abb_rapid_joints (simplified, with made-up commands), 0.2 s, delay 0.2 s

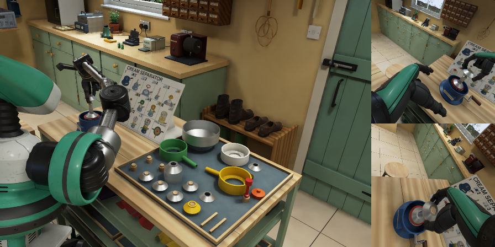R joints 116 0 -92 49 80 -70 39, 677 69 179, -1 -1 -100, 98 21 -1, 52, tips 16 13 124, 24 80 125, 6 80 125, -10 41 61, -21 40 55. L joints 46 75 -25 113 84 -42 67, 577 243 171, 25 -78 -57, -95 -31 1, 96, tips 15 12 123, 23 -106 124, 6 -106 125, -10 -40 66, -21 -39 60. Torso joints 193. Base. Camera -562 -569 738, 88 13 -45, 17 -98 5
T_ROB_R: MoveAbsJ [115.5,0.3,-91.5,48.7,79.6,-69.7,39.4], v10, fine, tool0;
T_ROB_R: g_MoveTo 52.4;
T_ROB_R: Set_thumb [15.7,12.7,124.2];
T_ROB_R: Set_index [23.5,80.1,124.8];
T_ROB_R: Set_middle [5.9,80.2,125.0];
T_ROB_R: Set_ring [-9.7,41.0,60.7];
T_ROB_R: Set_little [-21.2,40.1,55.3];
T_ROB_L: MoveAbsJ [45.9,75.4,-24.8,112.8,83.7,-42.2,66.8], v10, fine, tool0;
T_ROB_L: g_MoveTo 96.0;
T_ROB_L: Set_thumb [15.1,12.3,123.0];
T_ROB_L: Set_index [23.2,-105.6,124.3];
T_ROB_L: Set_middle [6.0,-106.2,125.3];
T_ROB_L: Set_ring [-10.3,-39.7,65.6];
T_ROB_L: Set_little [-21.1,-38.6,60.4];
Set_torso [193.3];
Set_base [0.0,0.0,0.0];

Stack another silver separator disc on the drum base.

T_ROB_R: MoveAbsJ [115.0,0.2,-91.7,48.7,78.9,-68.9,39.8], v10, fine, tool0;
T_ROB_R: g_MoveTo 37.8;
T_ROB_R: Set_thumb [15.1,16.8,124.6];
T_ROB_R: Set_index [23.2,77.8,124.6];
T_ROB_R: Set_middle [5.9,77.9,125.5];
T_ROB_R: Set_ring [-9.9,40.6,61.1];
T_ROB_R: Set_little [-21.0,39.5,56.0];
T_ROB_L: MoveAbsJ [45.9,75.4,-24.8,112.8,83.8,-42.2,66.8], v10, fine, tool0;
T_ROB_L: Set_thumb [15.1,12.0,123.1];
T_ROB_L: Set_index [22.6,-105.7,124.2];
T_ROB_L: Set_middle [5.5,-106.2,125.3];
T_ROB_L: Set_ring [-10.4,-39.7,65.6];
T_ROB_L: Set_little [-20.6,-38.4,60.9];
Set_base [-0.1,0.0,0.0];
